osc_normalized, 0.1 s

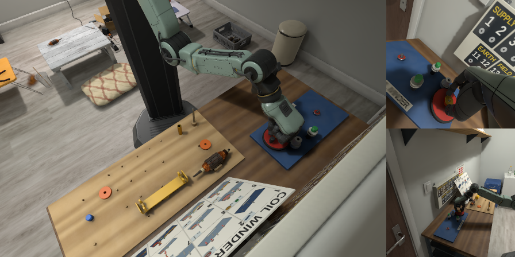R 608 369 60, 0 0 -100, 85 53 0, 9, tips 12 37 148, 27 75 150, 8 54 84, -13 50 74. Base. Camera 902 35 673, -54 9 -84, 23 97 -5

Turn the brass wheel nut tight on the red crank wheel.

[0.000, 0.000, 0.000, 0.000, 0.000, 0.000, 1.00, 0.009, 0.000, -0.001, -0.010, 0.001, -0.001, 0.000, 0.000, 0.000, 0.000, 0.000, 0.000, 0.000, 0.000, 0.000]
